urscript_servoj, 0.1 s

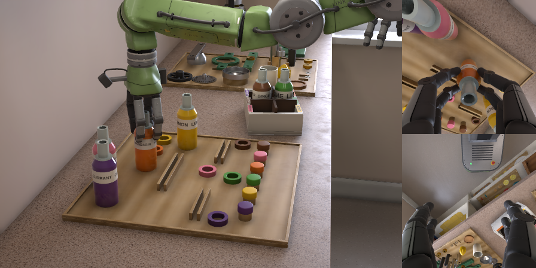R joints -9 -53 88 83 105 165 23, 356 -155 219, 0 0 -100, 0 100 0, 126, tips 18 -74 147, 18 74 147, -18 74 147, -18 -74 147. L joints 35 20 37 39 141 117 -97, 510 500 95, 0 0 -100, 92 -38 0, 28, tips 18 22 147, 18 -23 146, -18 -22 146, -18 21 146. Torso joints 790. Base. Camera -437 1155 591, 70 -60 -40, -65 -76 0
servoj([-0.1484, -0.9287, 1.5412, 1.4528, 1.8282, 2.8801, 0.4058]) # right
rq_move(0) # right
set_thumb([0.018, -0.074, 0.147]) # right
set_index([0.018, 0.074, 0.147]) # right
set_middle([-0.018, 0.074, 0.147]) # right
set_ring([-0.018, -0.074, 0.147]) # right
servoj([0.6142, 0.3412, 0.6439, 0.6828, 2.4567, 2.0479, -1.6946]) # left
rq_move(198) # left
set_thumb([0.018, 0.022, 0.147]) # left
set_index([0.018, -0.023, 0.146]) # left
set_middle([-0.018, -0.022, 0.146]) # left
set_ring([-0.018, 0.021, 0.146]) # left
set_torso([0.790])
set_base([0.000, 0.000, 0.0000])

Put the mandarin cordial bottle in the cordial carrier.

servoj([-0.1470, -0.9299, 1.5404, 1.4550, 1.8290, 2.8796, 0.4051]) # right
servoj([0.5979, 0.3319, 0.6932, 0.6858, 2.4197, 2.1134, -1.7108]) # left
rq_move(228) # left
set_thumb([0.018, 0.010, 0.143]) # left
set_index([0.018, -0.007, 0.140]) # left
set_middle([-0.018, -0.006, 0.141]) # left
set_ring([-0.018, 0.007, 0.141]) # left
